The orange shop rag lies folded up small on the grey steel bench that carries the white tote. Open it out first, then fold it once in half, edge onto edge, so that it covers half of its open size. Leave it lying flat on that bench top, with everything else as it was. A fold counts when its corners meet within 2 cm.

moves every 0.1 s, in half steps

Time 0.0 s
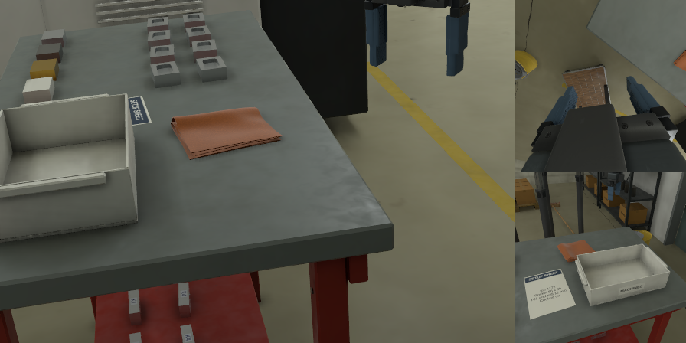C525 R549584484501600500420501560094e611534421

R501498502500500500495
R481500518500498500500
R452504543500496500490
R429508562500494500500
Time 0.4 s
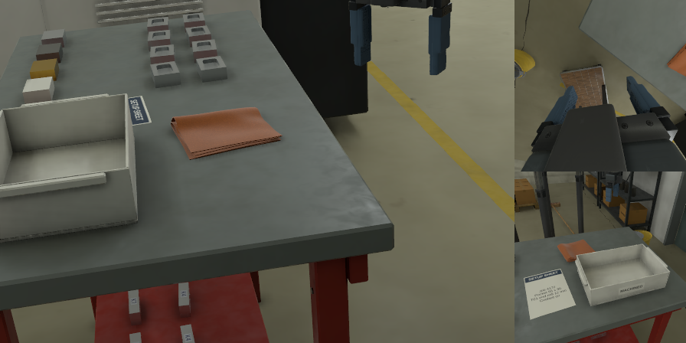C525 R543585490501600500419501558093e606534423

R422508567500494500485
R424508565500494500500e418498557
R425508567501494502495e424500558
R424508565500494503500e427500563
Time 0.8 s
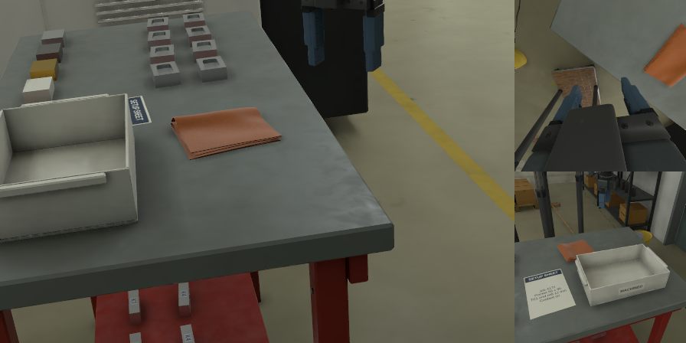C525 R527587503501600500416501554075e588534435

R424508565500494503495e429504566
R424508565501494502500e433508569
R425508564501494502495e439508570
R425510564501494502500e441506576
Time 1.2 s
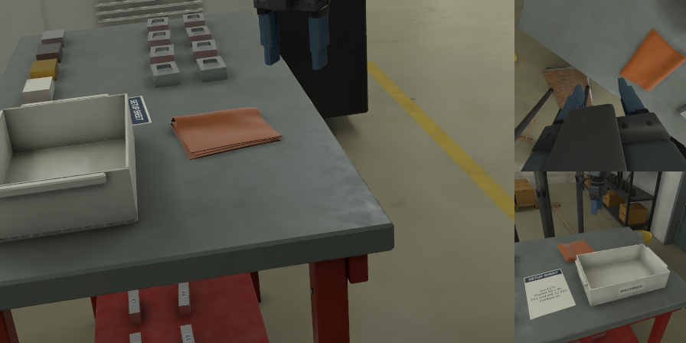C525 R510590517501600500414501551065e574536450

R424508565500494503495
R424508563498494501500
R425508564500494500495
R430506561501496502500
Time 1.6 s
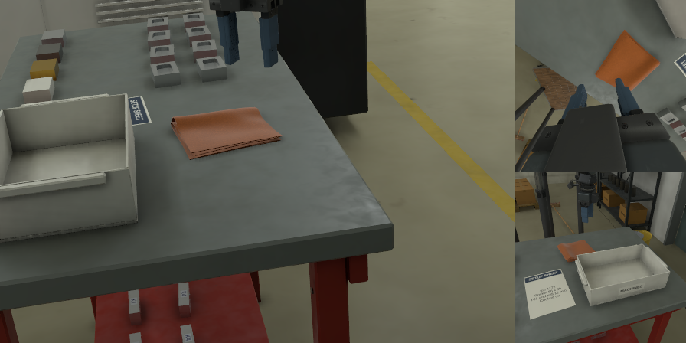C525 R496592528501600500412501547055e563537468

R437506554500496503500e465502583
R454504539500496503500
R470500526
R484498511
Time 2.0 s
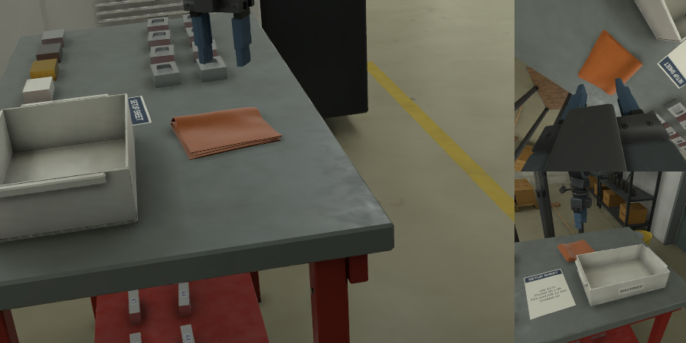C525 R486594537501600500411500545055e557538482

R495498506
R500496503
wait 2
R503496500
hold
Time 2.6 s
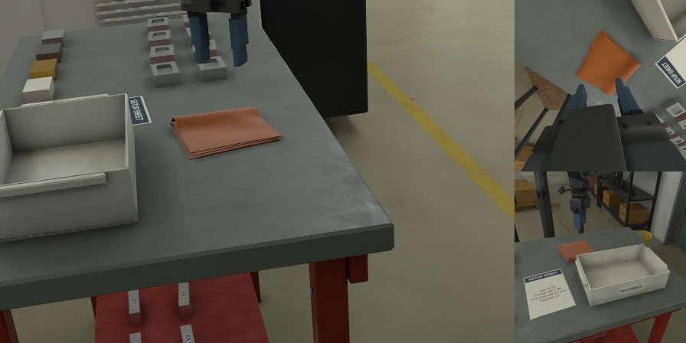C525 R485594538500600500411500545055e557538484

hold
R504494499
R506492501
hold
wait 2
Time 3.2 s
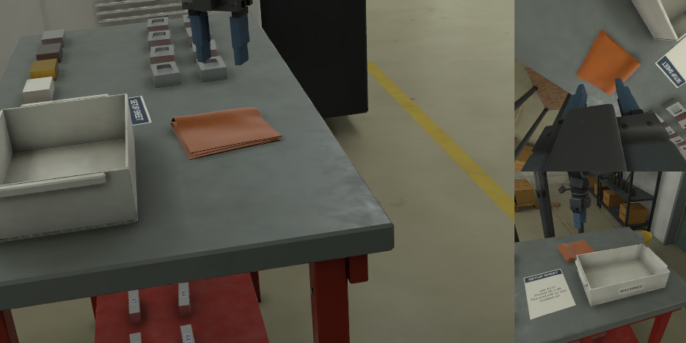C525 R485593538500600500411500545055e557538484

R501534502
R501574502
R504596502e499550498
R504586502e500544500
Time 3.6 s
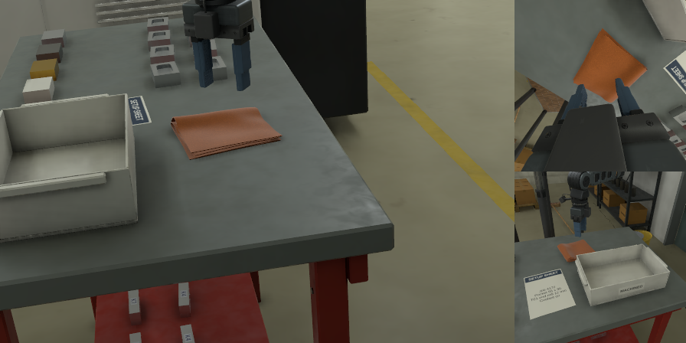C525 R485604538500600500411500545055e557545483

R503576500500498500500e501538502
R501566502
R501550502
R503534500
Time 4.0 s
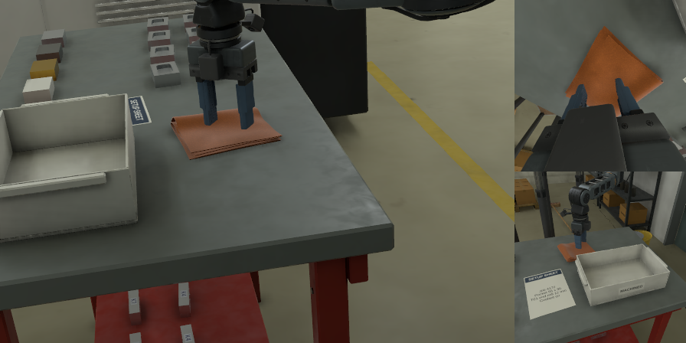C525 R485621539500600500410500544055e556553485

R503524500
R503518500
R503508500
hold
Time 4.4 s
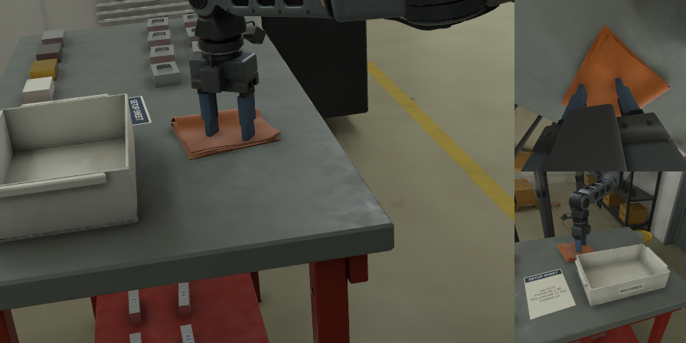C525 R485625539500600500410500545055e557555485

hold
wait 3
R499502474500502500500
R498500448500504500500
R496500427501506502500e516498452
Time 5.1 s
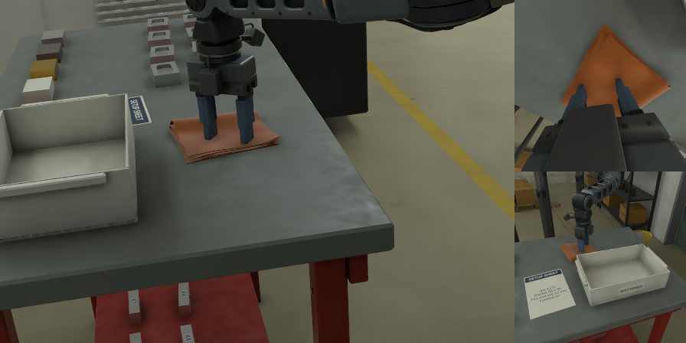C525 R485625533501600500411501546055e557555482

R497500426501506502500e515498455
R497500422500506500500e518496456
R496500425500506500500
R495500423498506501500
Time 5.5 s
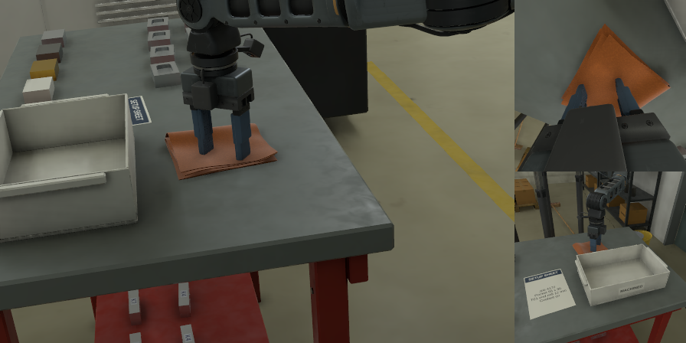C525 R483625519501600500413500549055e560554474

R495500423498506501500
R495500423500506500500
R497500422500506500500
R497500422501506502500e514498468
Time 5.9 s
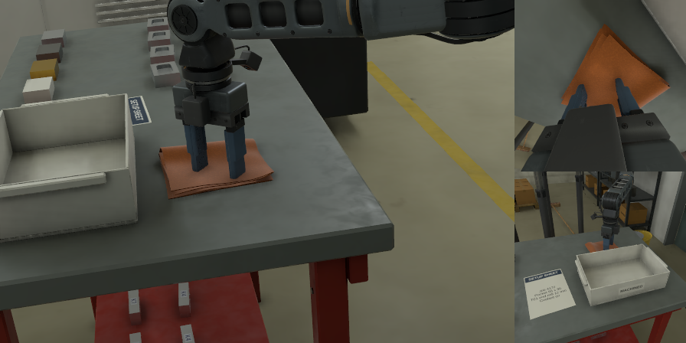C525 R482625503501600500415501553055e563555467

R495500423500506503500
R495500423498506501500
R497500429500504500500
R500500454
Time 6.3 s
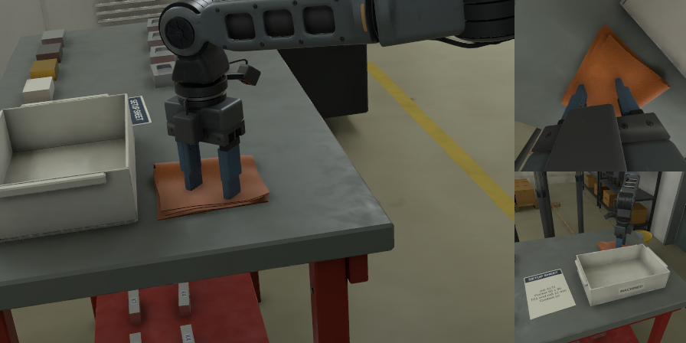C525 R480624488500600500417500556055e566555462

R502496482
R507476495498502501500
R515452494
R534438493e526464457
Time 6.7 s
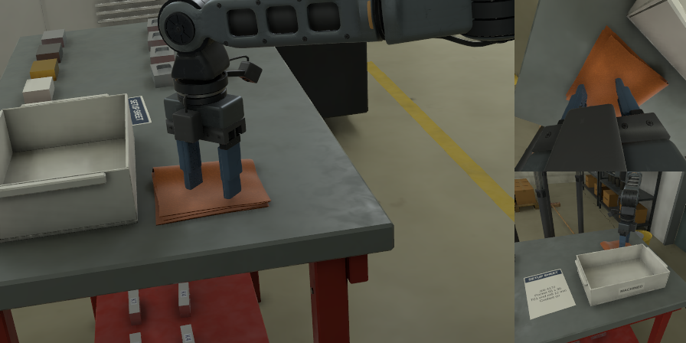C525 R482620485500600500418500557055e568553459

R552438491500504500500e536462443
R561448486e542468441
R560460488500504500500
R546466492
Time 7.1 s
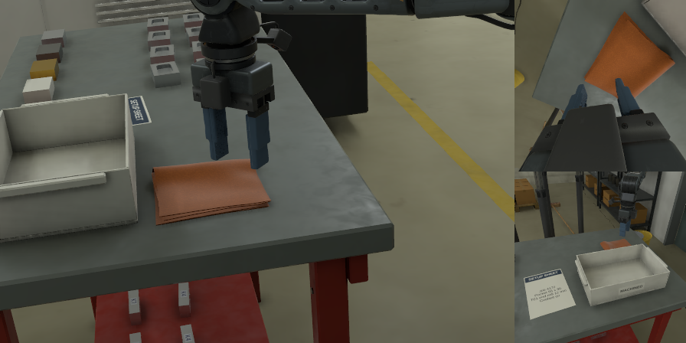C525 R491611483500600500419500558055e575546448

R531484495502502499500
R516486499
hold
R503496500
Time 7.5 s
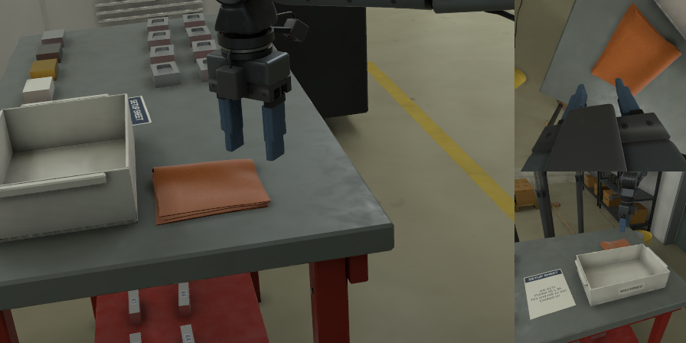C525 R496608482500600500420500559055e578545444

R503496500
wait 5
R500498503
hold
hold
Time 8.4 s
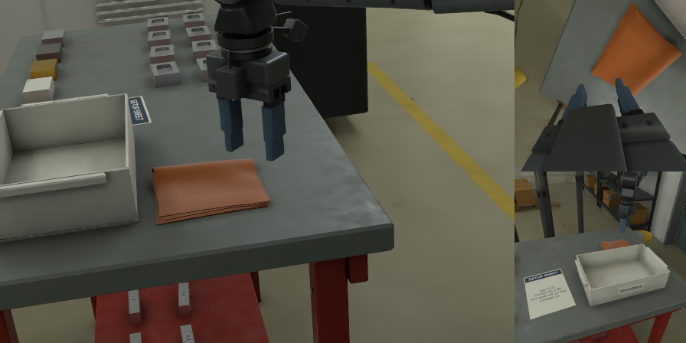C525 R496608482500600500420500559055e578545444

hold
R503528500
R502560499e500530500
R502572499
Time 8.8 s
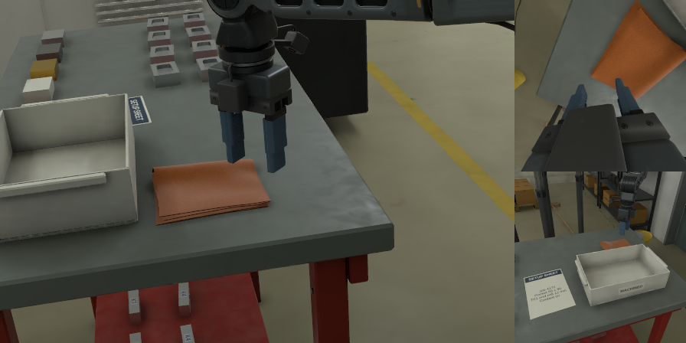C525 R497612482500600500420500559055e578549444

R500558500500500503500
R501540502
R503530500
R501512502
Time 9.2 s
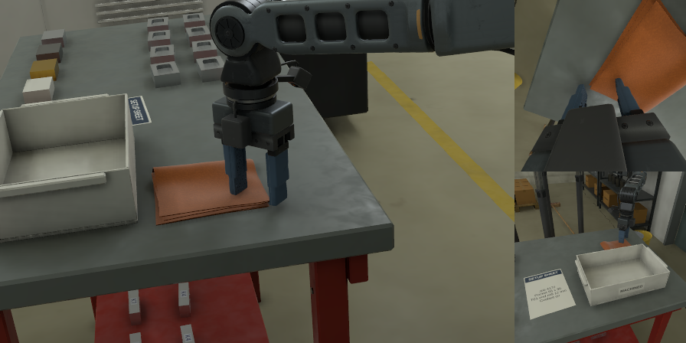C525 R496624481499600500420499559055e578554445

R501502502
hold
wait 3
R498500504500500500460
R495500506500500500460
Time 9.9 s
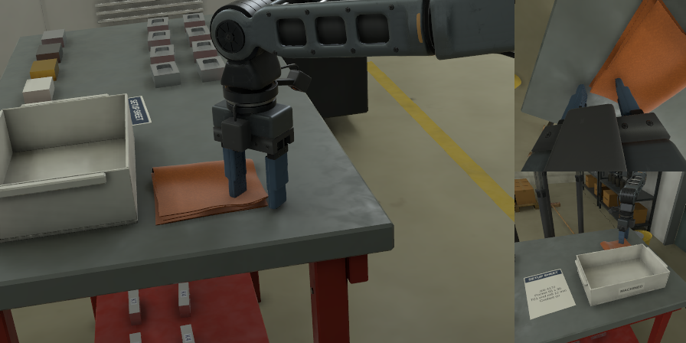C525 R496625482498600500420499559055e578555445

R491500509500500497460
R491500509
R491500509500500500460
R493502507500500500490
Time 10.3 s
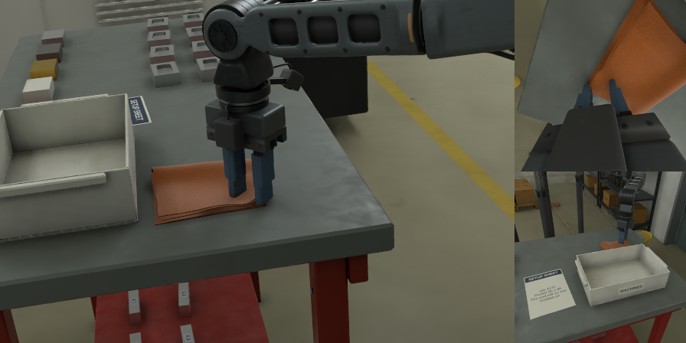C525 R494625483498600501420498559029e577555447

R494502509499500498490
R494500509499500498490
R496502505500500500492
R501502502500500500493
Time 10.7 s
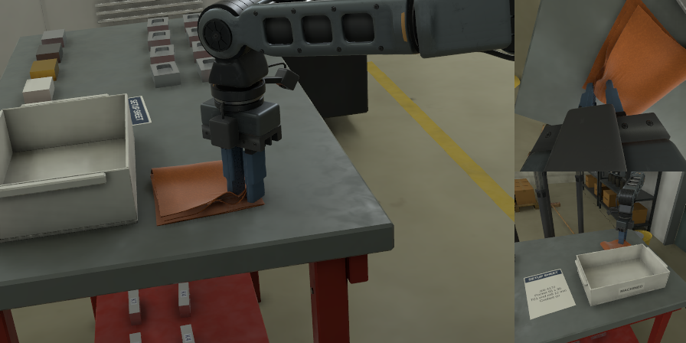C525 R492625484499600501420499560022e575555449

R503502500500500500490
R503500500499500498491
R503492500
R503482500499500498495
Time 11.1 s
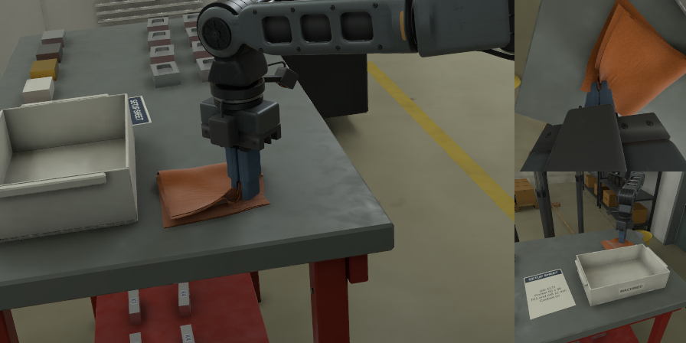C525 R492624485499600500420499560003e575555449

R503470500500500500500
R503464500
R503474500
hold
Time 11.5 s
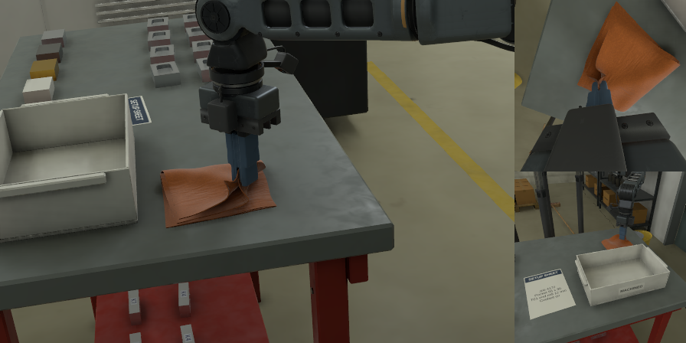C525 R492619484499600500420499560003e575553448

hold
hold
R499474508500516500500
R494454516500530500500e491472511
R491442519500538500500e484462516
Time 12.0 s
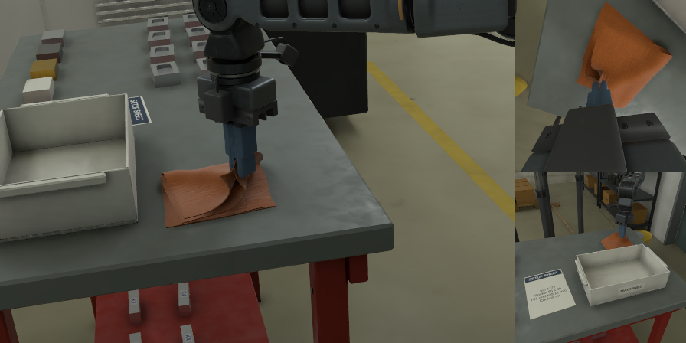C525 R492615486499600501426499568003e574550449

R493446517499538498500
R493450522499538498500
R491444526498536501500
R487452534500538500500
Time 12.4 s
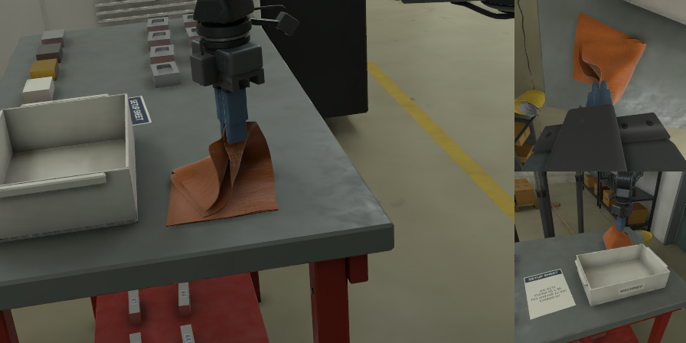C525 R489605490500600500447500585003e571544453

R486456539500538500500
R484462543500538500500
R485466545498538501500
R485472552498538501500e479480539
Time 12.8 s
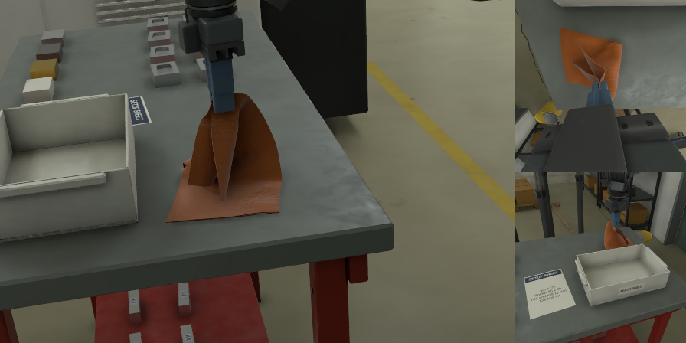C525 R486598497500600500468500595003e567541460

R486476554498536504500
R487480555496536505500
R488484557496536505500
R491492560493536505500
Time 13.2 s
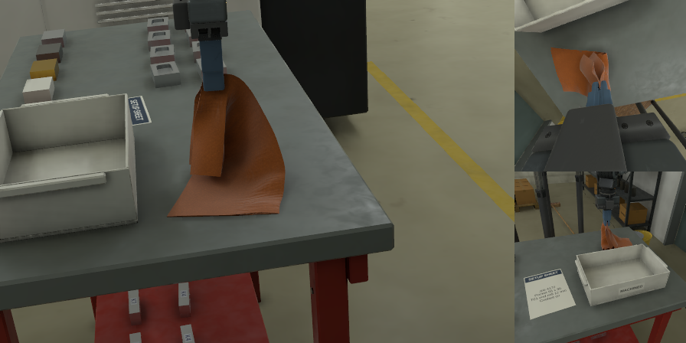C525 R483594508498600498494502600003e563538467

R494498558492536506500
R497504558490536507500
R498508557490534507500e489498527
R500512556489534508500e488496528
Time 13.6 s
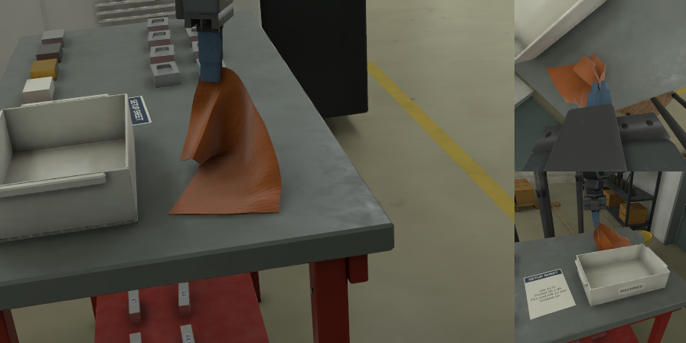C525 R481595522492599493522509597003e560538474

R501516553490536510500e488496525
R504524551489536508500e490508524
R506524547486534508500e492510523
R508530546485532506500e491512526
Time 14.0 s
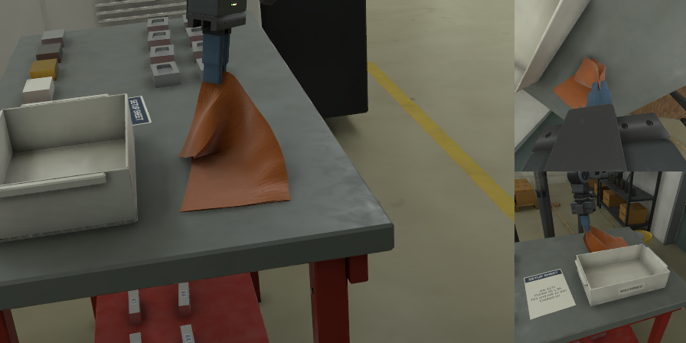C525 R482600532484598487545519587003e558538480

R507536544485534506500e493510525
R508544543485534506500e493512525
R510550539485532506500
R508554533487524506500
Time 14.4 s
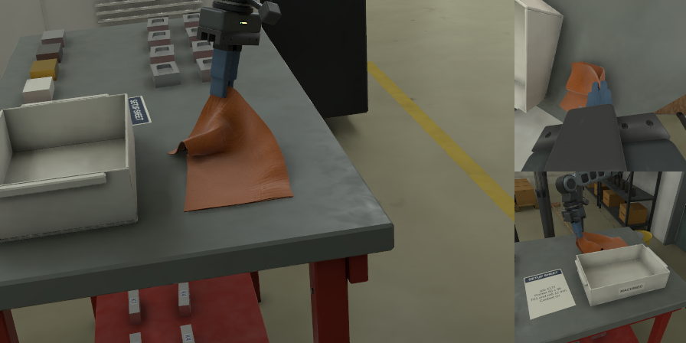C525 R483609541477595481563530572003e556541485

R507552524491516504500
R504546517495510503500
R504538509498504501537
R502520503
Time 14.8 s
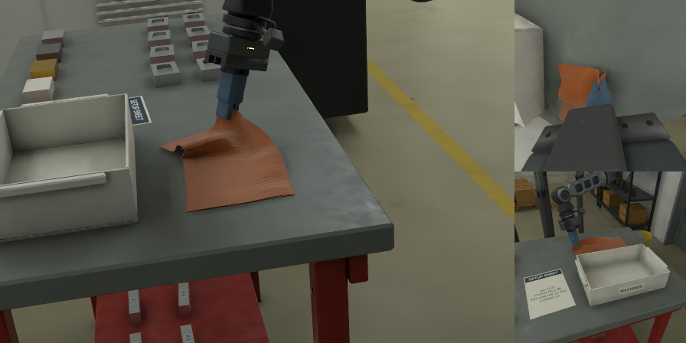C525 R484620545473594479568534565003e555547488

hold
hold
hold
hold
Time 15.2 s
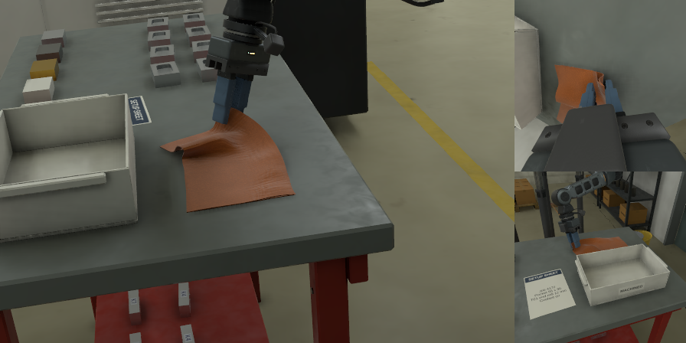C525 R484621545473594479568534565021e555548489

hold
hold
R503496500
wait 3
R503492500500500500504
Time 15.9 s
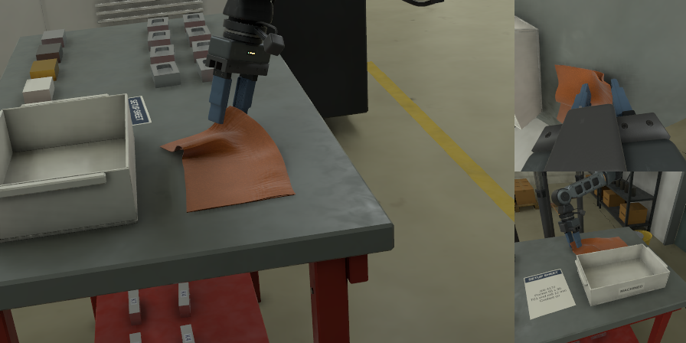C525 R484621545473594479568534565040e555548489

R502468499e499476498
R500442493500500500506
R496438476502498499500
R493452456504496495500
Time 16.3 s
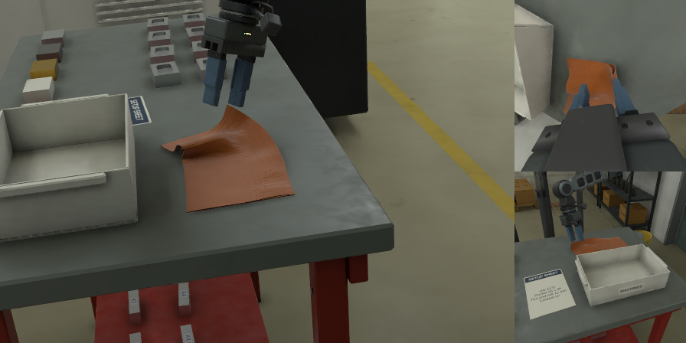C525 R483612541474594480568533566046e556542487

R489470432507494493500
R485480415509494491503e516498450
R482488405510494490500e518500449
R480488404509492489500e516502460
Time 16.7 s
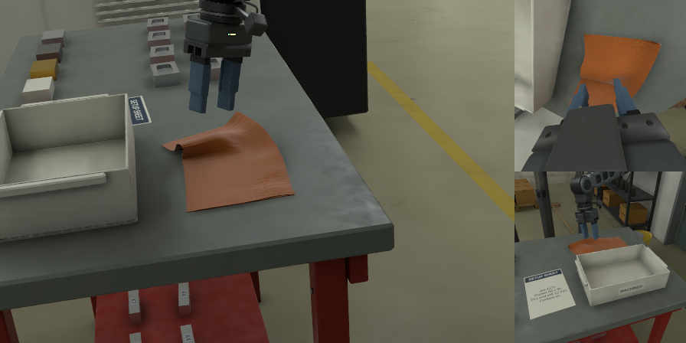C525 R479608524481597485567524571049e559541477

R481490403509492489500e513506466
R481492403510492490503e513508466
R481490403510494490500e511508473
R481488403510492490500
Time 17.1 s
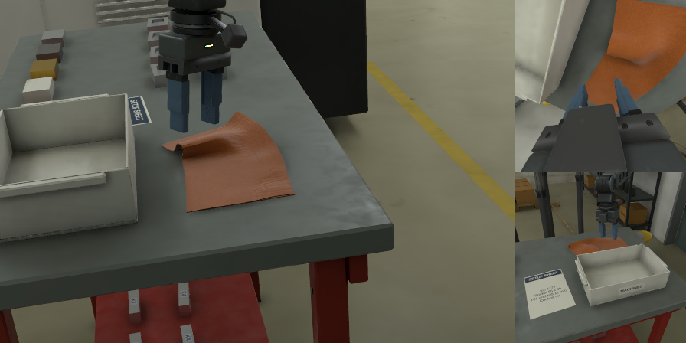C525 R475607504490599491564513575052e561542470

R481494403509492489500
R482490405510492490503
R483490417509494491500
R486492427507496493500
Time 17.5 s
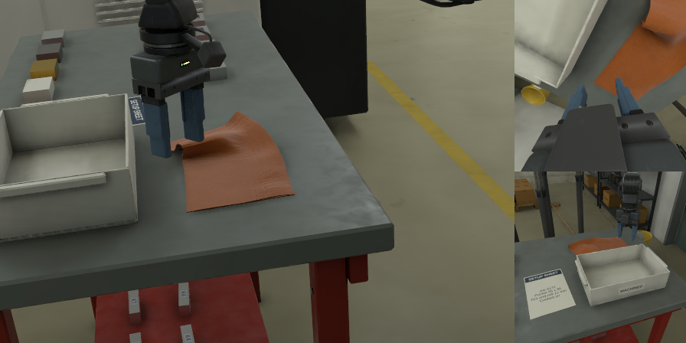C525 R470606485498600498561503579055e561545471

R490492451504498495500
R495492469502498496500
R500494486
R501496494
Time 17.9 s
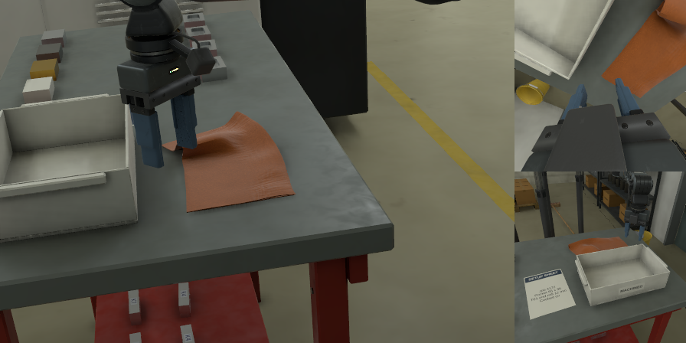C525 R469605479500600500560500580055e559545476

R500496497
hold
hold
hold
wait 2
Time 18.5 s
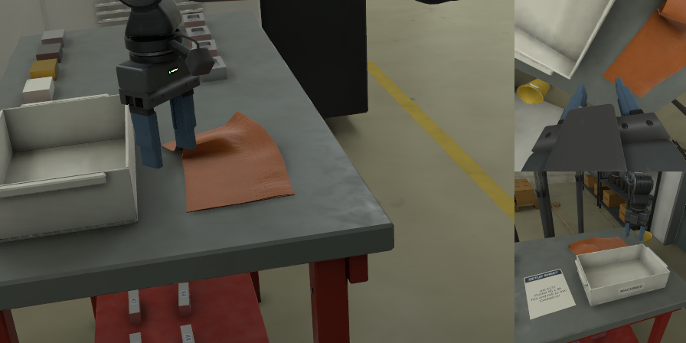C525 R469605479500600500560500580055e559545476

R504494499
hold
hold
hold
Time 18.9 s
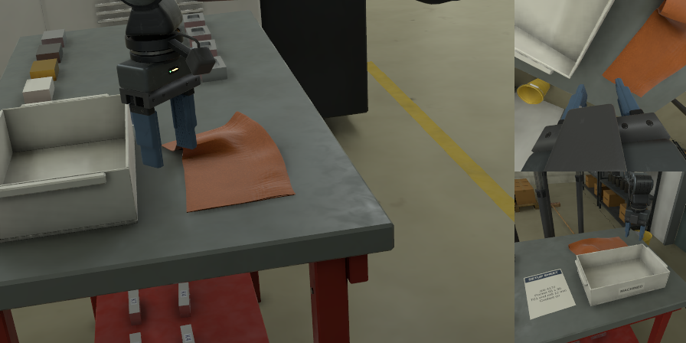C525 R469605479500600500560500580055e559545476

R524510520500498500505
R547524540500498500510
R565534552
R569536557501500502515
